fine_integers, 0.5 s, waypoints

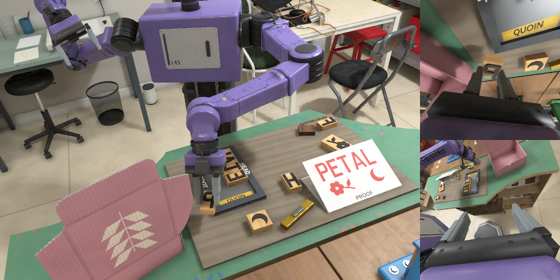R 294 -298 319, 50 55 -66, 58 -78 -22, 94. L 648 123 89, 43 3 -90, 2 100 4, 34. Base. Camera 1216 276 738, -77 -17 -62, -15 98 -10
29426,-29828,31922,-24322,-6734,-9556,9400,64849,12291,8885,358,26995,473,3383,0,0,0

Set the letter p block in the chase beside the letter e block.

29431,-29840,31905,-24337,-6728,-9556,9400,58659,17432,8938,10508,25174,-2119,2494,3,0,-4
